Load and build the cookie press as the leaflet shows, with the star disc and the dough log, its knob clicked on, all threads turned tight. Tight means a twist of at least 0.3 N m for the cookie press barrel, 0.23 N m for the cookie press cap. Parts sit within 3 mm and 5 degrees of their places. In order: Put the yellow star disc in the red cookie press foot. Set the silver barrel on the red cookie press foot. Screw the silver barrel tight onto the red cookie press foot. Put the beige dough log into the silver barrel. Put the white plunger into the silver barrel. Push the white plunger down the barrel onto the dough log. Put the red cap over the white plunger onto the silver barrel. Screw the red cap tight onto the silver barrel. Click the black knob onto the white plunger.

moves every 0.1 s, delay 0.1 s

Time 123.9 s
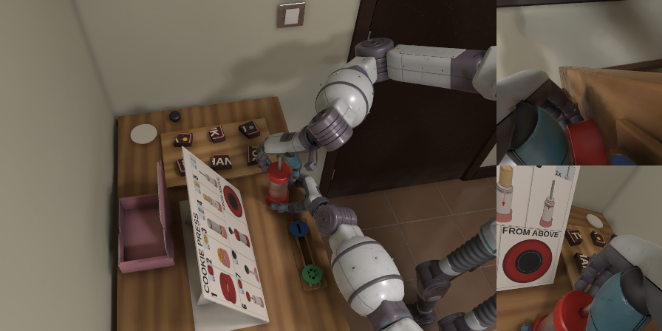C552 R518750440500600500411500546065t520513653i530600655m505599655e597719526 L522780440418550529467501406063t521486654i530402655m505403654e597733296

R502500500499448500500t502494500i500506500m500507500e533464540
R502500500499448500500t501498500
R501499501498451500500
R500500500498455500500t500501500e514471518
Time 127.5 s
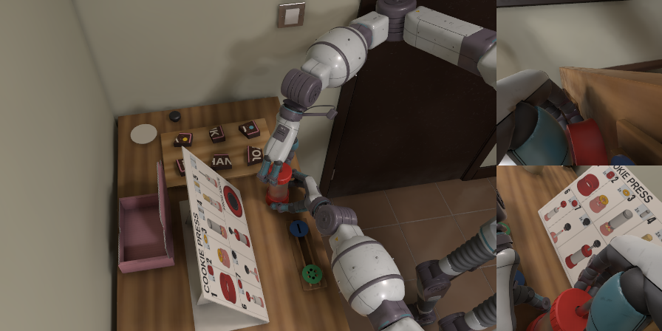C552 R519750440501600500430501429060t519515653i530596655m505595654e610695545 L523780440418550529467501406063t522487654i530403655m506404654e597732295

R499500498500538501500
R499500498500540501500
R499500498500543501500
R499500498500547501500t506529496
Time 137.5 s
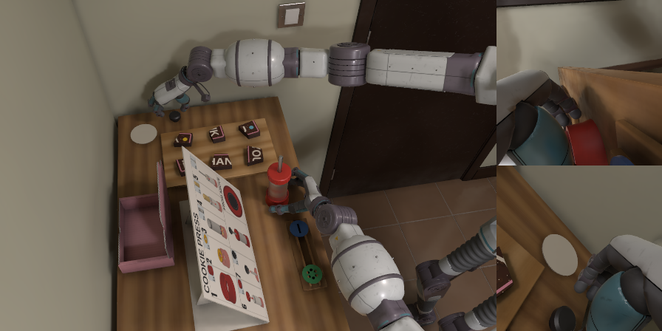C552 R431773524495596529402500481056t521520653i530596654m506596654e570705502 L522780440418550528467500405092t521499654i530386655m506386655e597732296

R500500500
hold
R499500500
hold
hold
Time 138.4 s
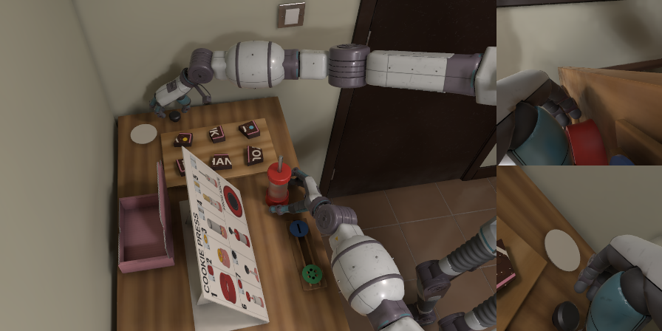C552 R432776525495596529402500482054t521521653i530596654m506595654e570706501 L523780440418550528467500406092t521499654i530386655m506386655e597732296

R500514500t500511500i500490500m500490500
Rt500510500i500489500m500489500
Rt500510500i500489500m500489500
Rt500497500i500501500m500499500
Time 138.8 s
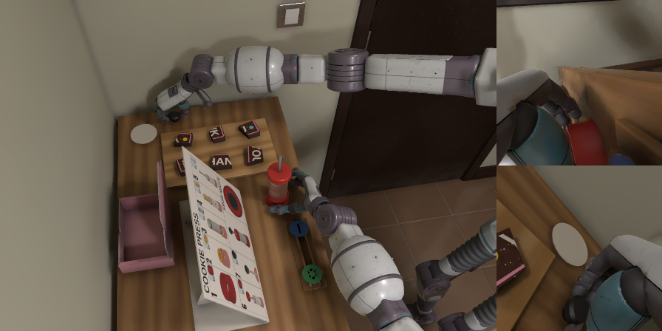C552 R432781526495596529402500481035t521529654i530586655m506584655e569708499 L522780440418550528467500405092t521499654i530386655m506386655e597732296

R500500500t501511497i499494498m500499498
Rt502523494i499488496m500496497
Rt503531491i499481495m500492497
Ri500481494
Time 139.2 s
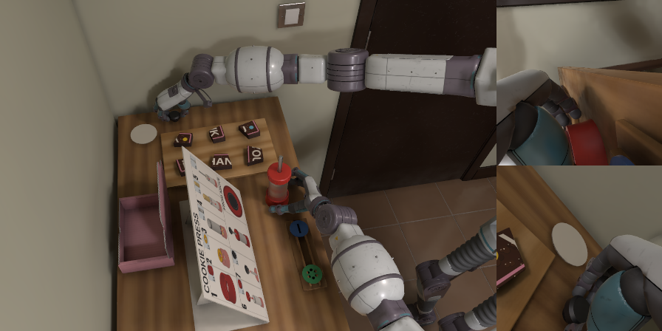C552 R432781526495596529402500481033t521530653i530586655m506583654e569708498 L522780440418550528467500406092t521499654i530386655m506386655e597732296

Ri500480494m501490497
hold
hold
R501489500 L508495497
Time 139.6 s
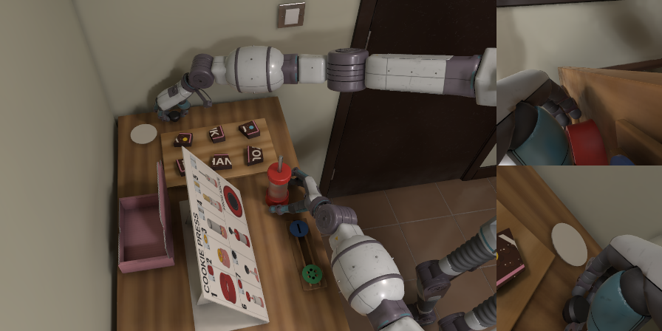C552 R432781526495596529402500481032t521531653i530585654m506583654e569708498 L522780440418550528467500406092t521499654i530386655m506386655e597732296

R503477498500499500500 L517489494
R511467491500496500500 L527483490
R521466481500493500500 L534480489500499501500t500501500
R528468476500492500500 L534477494501494505500t500497500i500504500m500504500e525525490
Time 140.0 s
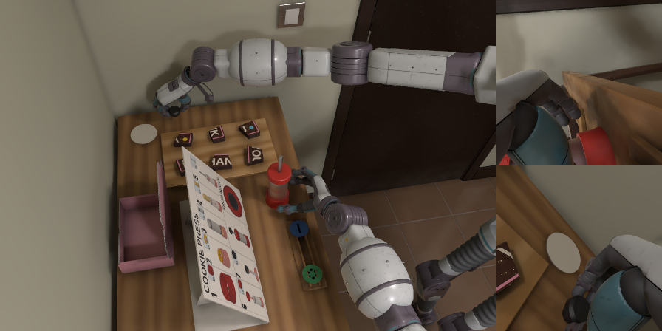C552 R434772523494596529402500478032t521531653i530585654m506583654e573707505 L530775437418550528467500405092t521499654i530386655m506386655e599733292

R530472474499492500500 L528471504503488511500t500494500i500507500m500507500e530540506
R531475472499492499500 L522467512504483516500t500490500i500510500m500510500e530547523
R534476469499491499500e528491532 L516461519503479519500t500489500i500510500m500511500e530553543
R537473465499491499500 L510456524502477521500t500490500i500511500m500511500e528553561
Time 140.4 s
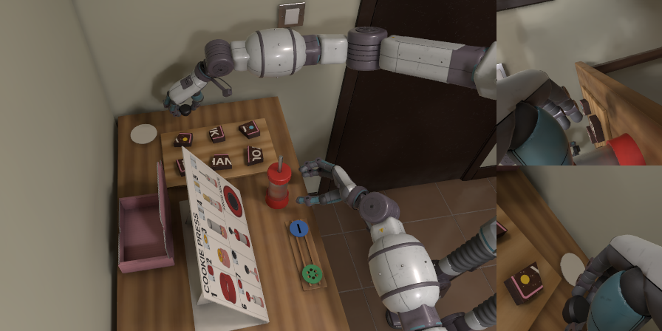C552 R446760512490595529406500467032t521531653i530585654m506583654e586707522 L541763438408535515484499401076t521492654i530395655m506394655e610746293

R540473464499490499500 L499456526501476522500t500490500i500511500m500511500e521544570
R540473463499490499500 L489462522500478521500t500491500i500511500m500511500
R539475464499490499500 L481478512499485514500t500491500i500505500m500506500
R538475463499490499500 L479493503499492507500t500491500i500505500m500505500
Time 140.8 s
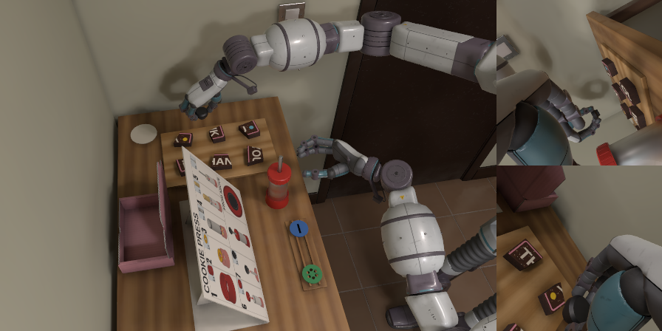C552 R464747496485595527412499453032t521531653i530585654m506583654e599701536 L538745446402508484516500401048t521478654i530409655m506409655e617763321

R539476462499490498500 L484500498t500495499i500505499m500503499
R540475461499490498500 Lt500501500i500502500m500502500
R541476462499490499500 L500500500500500501500t500499500
R541476463499490499500 Lt500494499i500503500m500502500
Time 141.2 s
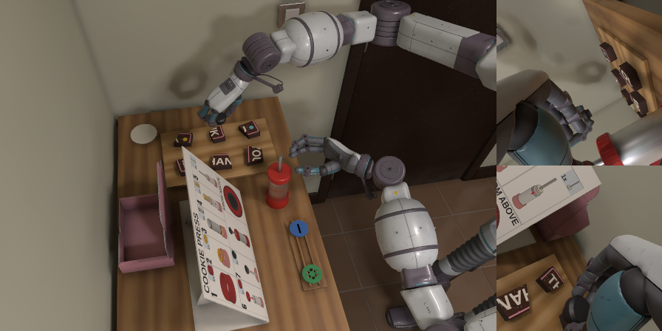C552 R478738482483595525418500443032t521531653i530585654m506583654e604698541 L533745445402506481519500402042t521475653i530412654m506412654e617763322

R540477463499490499500e510487510 Lt501484497i500510498m500505498
R540477462499490499500 L500500501t500499500i500499500m500499500
R540478461499490499500 Lt500505501
R540478461499490499500 Li500494501m500497501
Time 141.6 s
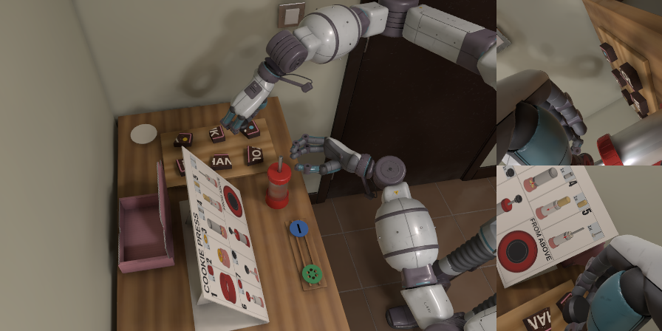C552 R494729467479595522427500432032t521531653i530585654m506583654e609693545 L534745446402505481519500402031t522467652i530416654m506413654e617764322

R541479462500490499500
R541482461500490499500t505529491m500491497
R541486461499490499500 L500500500
R538492463499491499500
